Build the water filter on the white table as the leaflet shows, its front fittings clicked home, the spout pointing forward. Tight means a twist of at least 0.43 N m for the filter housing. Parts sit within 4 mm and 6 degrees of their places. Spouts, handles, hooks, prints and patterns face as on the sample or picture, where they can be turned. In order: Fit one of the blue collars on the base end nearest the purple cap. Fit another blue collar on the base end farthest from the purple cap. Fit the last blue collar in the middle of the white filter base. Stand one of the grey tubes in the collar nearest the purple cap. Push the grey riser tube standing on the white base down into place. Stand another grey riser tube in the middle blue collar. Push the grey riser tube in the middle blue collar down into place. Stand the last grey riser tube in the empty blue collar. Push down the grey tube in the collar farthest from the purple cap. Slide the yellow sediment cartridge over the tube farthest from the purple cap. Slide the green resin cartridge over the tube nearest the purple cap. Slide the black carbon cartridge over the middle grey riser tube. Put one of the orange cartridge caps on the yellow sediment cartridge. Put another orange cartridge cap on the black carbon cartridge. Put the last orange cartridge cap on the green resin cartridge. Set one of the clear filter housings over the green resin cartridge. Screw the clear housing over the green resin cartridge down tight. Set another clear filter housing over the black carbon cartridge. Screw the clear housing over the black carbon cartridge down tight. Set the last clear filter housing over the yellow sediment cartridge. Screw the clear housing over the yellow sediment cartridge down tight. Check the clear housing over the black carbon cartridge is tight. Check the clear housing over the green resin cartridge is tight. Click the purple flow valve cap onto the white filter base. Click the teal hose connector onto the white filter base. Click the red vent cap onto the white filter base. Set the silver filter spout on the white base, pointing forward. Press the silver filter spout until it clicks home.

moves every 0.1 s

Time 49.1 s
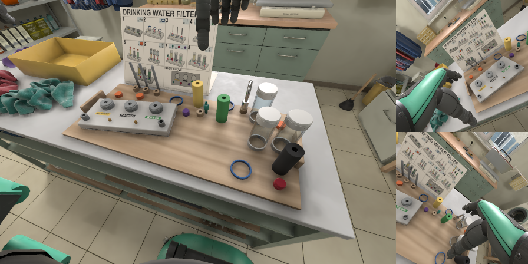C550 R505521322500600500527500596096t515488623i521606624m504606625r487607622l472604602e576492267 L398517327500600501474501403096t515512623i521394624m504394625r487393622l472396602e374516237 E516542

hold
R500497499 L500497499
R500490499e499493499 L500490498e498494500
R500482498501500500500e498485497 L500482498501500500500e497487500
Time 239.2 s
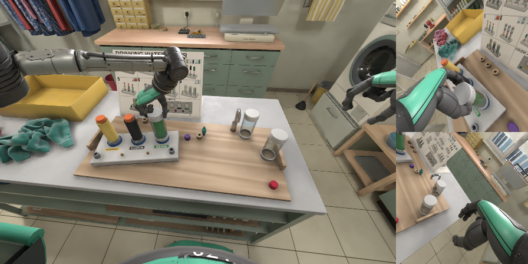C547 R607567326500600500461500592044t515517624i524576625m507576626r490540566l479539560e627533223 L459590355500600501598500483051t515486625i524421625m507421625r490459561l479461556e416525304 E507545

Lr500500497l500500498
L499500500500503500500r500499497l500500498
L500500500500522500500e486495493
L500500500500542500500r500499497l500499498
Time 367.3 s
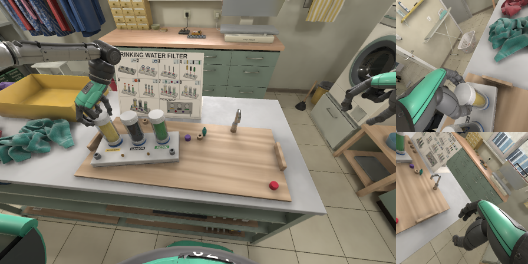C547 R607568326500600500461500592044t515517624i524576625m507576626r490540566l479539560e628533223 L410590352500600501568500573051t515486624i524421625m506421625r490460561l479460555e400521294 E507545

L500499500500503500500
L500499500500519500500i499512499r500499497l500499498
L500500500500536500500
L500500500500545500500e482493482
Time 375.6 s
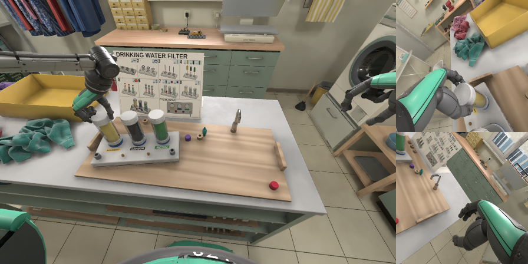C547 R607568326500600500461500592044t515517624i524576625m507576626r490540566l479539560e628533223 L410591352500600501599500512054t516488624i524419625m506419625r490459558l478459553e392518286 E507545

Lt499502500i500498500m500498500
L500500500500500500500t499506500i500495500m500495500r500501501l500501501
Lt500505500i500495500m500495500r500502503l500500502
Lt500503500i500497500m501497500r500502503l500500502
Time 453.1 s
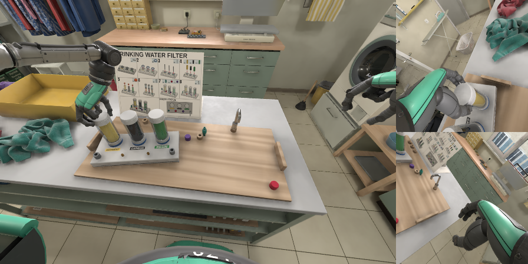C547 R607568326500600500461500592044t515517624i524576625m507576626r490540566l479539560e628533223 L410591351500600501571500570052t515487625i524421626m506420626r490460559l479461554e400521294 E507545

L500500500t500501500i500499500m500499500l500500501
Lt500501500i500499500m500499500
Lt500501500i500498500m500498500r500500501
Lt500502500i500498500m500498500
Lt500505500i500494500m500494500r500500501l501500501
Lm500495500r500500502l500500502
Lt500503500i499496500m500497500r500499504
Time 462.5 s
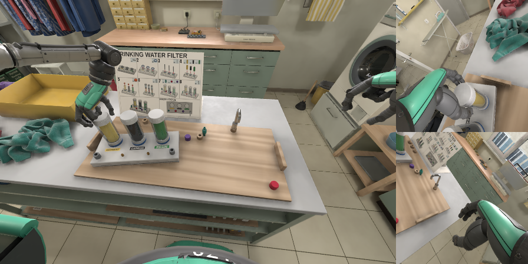C547 R607568326500600500461500592044t515517624i524576625m507576626r490540566l479539560e628533223 L410591352500600501571500570061t515492625i524416625m506416626r490460566l479461560e400521294 E507545

Lt500496500i500505500m500505500
Lt500496500i500505500m500505500
Lt500496500i500505500m500501500
Lt500500499i500501500m500501500
Lt500492500i500503500m500505499r500500499l500500499
Lt501484498i499507499m500509498r500500497l501500497
Lt501478497i499511499m500512497
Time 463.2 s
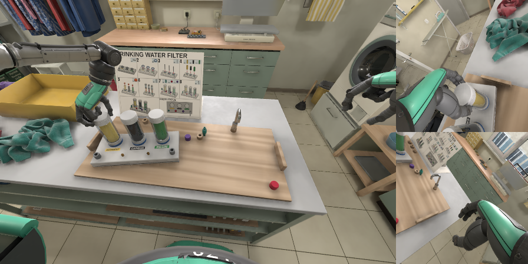C547 R607568326500600500461500592044t515517624i524576625m507576626r490540566l479539560e628533223 L410591352500600501571500570052t515487625i524421626m506420626r490460565l479461559e400521294 E507545

Lr500500497
Lt501478496i499513498m500513497r500500497l501500498
Ll501500498
Lr500500497l500500498
Lr500500497l500500498
Lt501483498i499509499m500510498r500500498
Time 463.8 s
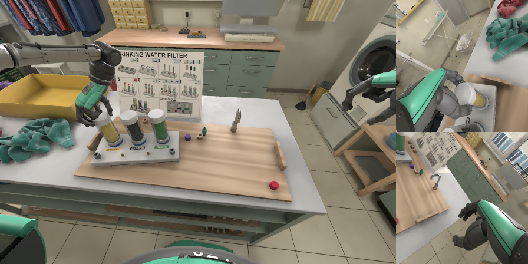C547 R607568326500600500461500592044t515517624i524576625m507576626r490540566l479539560e628533223 L410591352500600501571500570050t515486624i524422625m506421625r490460560l479461554e400521294 E507545

Lt500494500i500503500m500503500r500500501l501500500
Lt500501500i500499500m500499500l500500501
Lt500501500i500499500m500499500
Lt500502500i500498500m500498500l500500501
Lt500502500i500498500m500498500
Lt500505500i500494500m500495500r500500501l501500501
Lt500504500r500500502l500500502
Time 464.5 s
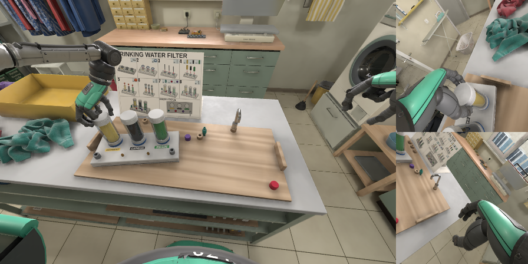C547 R607568326500600500461500592044t515517624i524576625m507576626r490540566l479539560e628533223 L410591352500600501571500570058t515490625i524417626m506417626r490460561l479461555e400521294 E507545

Li499496500
Li499499500r500500502l500500502
Lr500500502l500500502
Lr500500502
Lt500498500i500502500m500503500r500500503l500500502
Lt500496500i500504500m500505500
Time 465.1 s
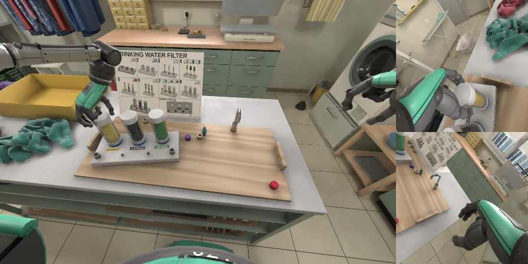C547 R607568326500600500461500592044t515517624i524576625m507576626r490540566l479539560e628533223 L410591352500600501571500570063t515492625i524415626m506415626r490460566l478461559e400521294 E507545

Lt500496500i500504500m500505500
Lt500496500i500504500m500505500
Lt500496500i500505500m500506500
Lt500496500m500501500
Lt500501500i500505500
Lt500496500i500502500m500504499r500500499
Lt501487499i499505499m500508498r500500497l501500498
Lt501478497i499509499m500512497
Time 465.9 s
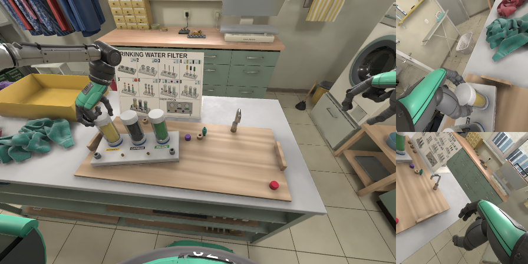C547 R607568326500600500461500592044t515517624i524576625m507576626r490540566l479539560e628533223 L410591352500600501571500570052t515488625i524421626m506420626r490460565l479461559e400521294 E507545

Lt501478496i499510498m500512497r500500497l501500497
Lt501478496i499512498m500513497r500500497
Ll500500497
L500499500r500500497
Lm500513497r500500497l500500498
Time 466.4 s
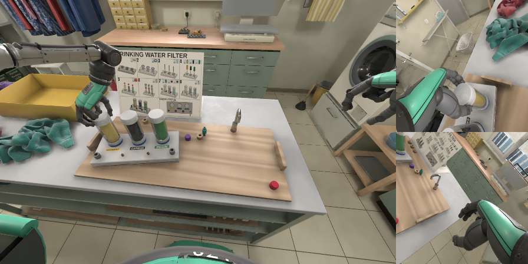C547 R607568326500600500461500592044t515517624i524576625m507576626r490540566l479539560e628533223 L410591352500600501571500570050t515486624i524421625m506421625r491460560l479461555e400521294 E507545

Lt501483498i499508499m500510498r500500498
Lt500494500i500503500m500503500r500500501l501500500
Lt500501500i500499500m500499500l500500501
Lt500501500i500499500m500499500
L500500500t500502500i500498500m500498500
Lt500502500i500498500m500498500
Lt500505500i500494500m500495500r500500501l500500501
Lt500504500i500495500r500500502l500500502
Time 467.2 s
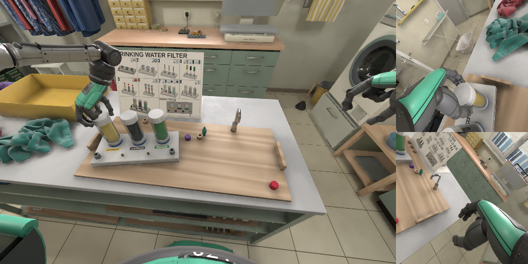C547 R607568326500600500461500592044t515517624i524576625m507576626r490540566l479539560e628533223 L410591352500600501571500570061t515491625i524416625m506416626r491461561l479461556e400521294 E507545

Lr499499504l501501502
Ll501501502
Lr500500502l500500502
Lr500500502
L500499500t500498500i500503500m500503500l500500502
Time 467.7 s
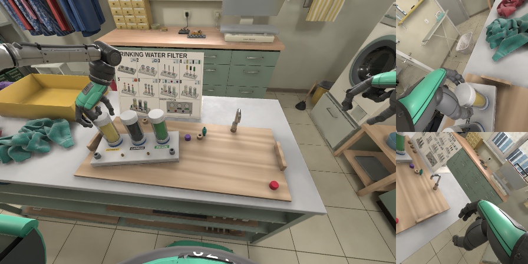C547 R607568326500600500461500592044t515517624i524576625m507576626r490540566l479539560e628533223 L410591352500600501571500570064t515493625i524414625m506414626r490460566l479461559e400521294 E507545

Lt500496500i500505500m500505500
Li500505500m500505500
Lt500496500i500505500m500505500
Lt500496500i500505500m500506500
Lt500496500i500505500m500501500
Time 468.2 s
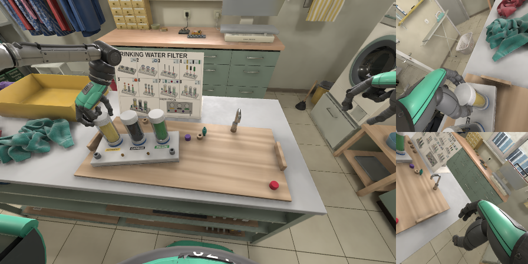C547 R607568326500600500461500592044t515517624i524576625m507576626r490540566l479539560e628533223 L410591352500600501571500570053t515488625i524421625m506420626r490460566l479461560e400521294 E507545

Lt500500499i500501500m500501499
Lt500492499i499503499m500505498r500500499l500499499
Lt501484498i499507499m500509498r500500497l501500497
Lt501478497i499511499m500512498
Lr500500497l501500497
Lt501478496i499512498m500513497r500500497l501500497
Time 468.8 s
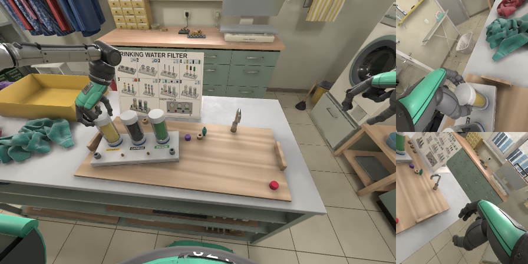C547 R607568326500600500461500592044t515517624i524576625m507576626r490540566l479539560e628533223 L410591352500600501571500570051t515486624i524421625m506421625r490460563l479461557e400521294 E507545

Lr500500497
Lr500500497l500500498
Lr500500497l500500498
Lt501484498i499509499m500509498
Lt500494500i500503500m500503500r500500501l501500500
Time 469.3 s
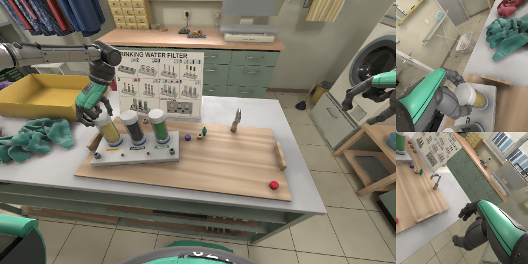C547 R607568326500600500461500592044t515517624i524576625m507576626r490540566l479539560e628533223 L410591352500600501571500570052t515487624i525421625m506420626r491460560l479461553e400521294 E507545

L500500500t500501500i500499500m500499500l500500501
Lt500501500i500499500m500499500
Lt500502500i500498500m500498500l500500501
Lt500502500i500498500m500498500
Lt500505500i500494500m500494500r500500501l501500501
Lt500504500i499495500m500495500r500500502l500500502
Lr500499504l500500503
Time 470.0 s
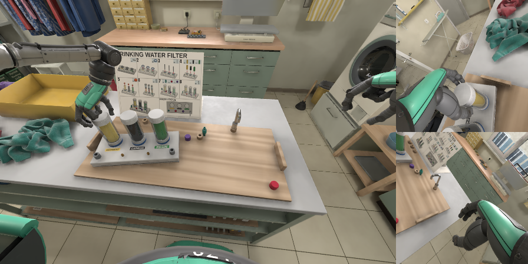C547 R607568326500600500461500592044t515517624i524576625m507576626r490540566l479539560e628533223 L410591352500600501571500570064t515492624i524414625m506414626r491460562l479461556e400521294 E507545

Ll500500503
Lm501500500r500500502l500500503
Lr499500502
L500499500t500497500i500503500m500503500
Lt500495500i500505500m500505500
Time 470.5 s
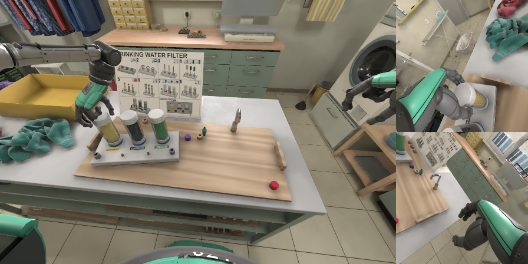C547 R607568326500600500461500592044t515517624i524576625m507576626r490540566l479539560e628533223 L410591352500600501571500570062t515492624i524415625m506415626r490460566l478461559e400521294 E507545

Lt500495500i500505500m500505500
Lt500495500i500505500m500505500
Lt500496500i500505500m500506500
Lt500501500i500505500m500501500
Lt500493500i500503500m500503499r500500499
Lt501484498i499506499m500507498r500500497l501500498
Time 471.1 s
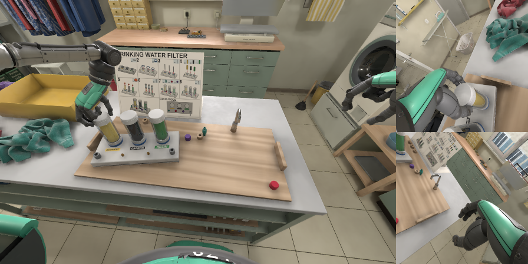C547 R607568326500600500461500592044t515517624i524576625m507576626r490540566l479539560e628533223 L410591352500600501571500570053t515488625i524421625m506420626r490460566l478461559e400521294 E507545

Lt501477496i499509499m500510497
Li499510499r500500497l501499497
Lt501478496i499512498m500513497r500500497
Ll501500497
Lr500500497l500500498
Lt501483498i499509499m500509498
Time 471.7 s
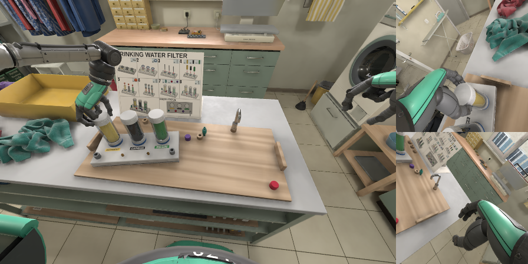C547 R607568326500600500461500592044t515517624i524576625m507576626r490540566l479539560e628533223 L410591352500600501571500570050t515486624i524421625m506420625r490460560l479460555e400521294 E507545

Lt500494500i500503500m500503500r500500501l500500501
L500500500t500501500i500499500m500499500
Li500498500m500498500
Lt500501500i500498500m500498500
Lt500502500i500498500m500498500
Lt500505500i500495500m500495500r500500501l500500501
Lr500500502l500500502
Lt500503500m500497500
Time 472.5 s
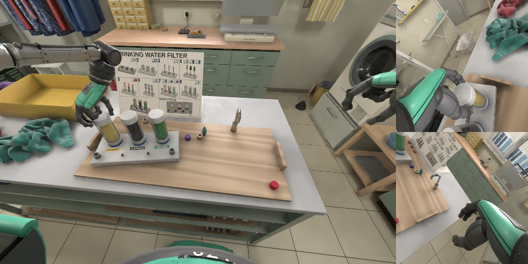C547 R607568326500600500461500592044t515517624i524576625m507576626r490540566l479539560e628533223 L410591352500600501571500570062t515492624i524415625m506414625r490460563l478461557e400521294 E507545

Lr500500502l500500502
Lr500500502
Lr500500502
Lt500497500i499503500m500503500l501500501
L500499500t500495500i499506500m500505500
Lm500505500
